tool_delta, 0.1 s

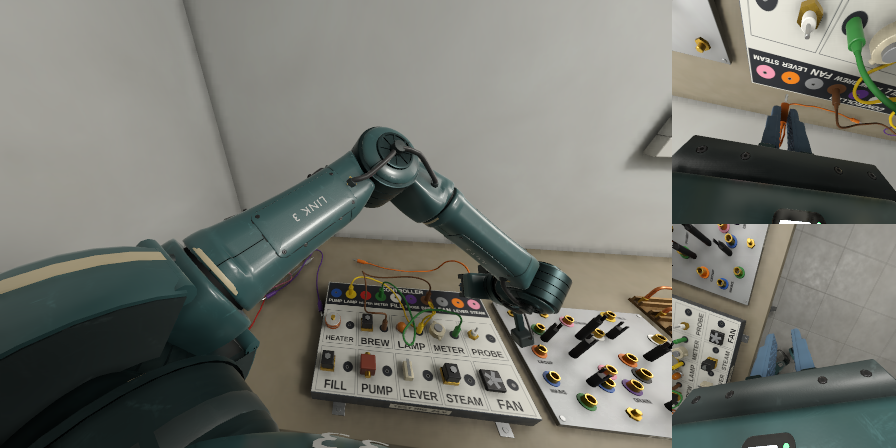R 381 349 9, 23 97 12, 44 0 -90, 22. L 317 428 356, 7 77 63, -99 1 10, 11. Base. Head 40 34. Camera 536, 0 56 83, 100 0 0

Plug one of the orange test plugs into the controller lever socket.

R500500500 L512501515500500499490
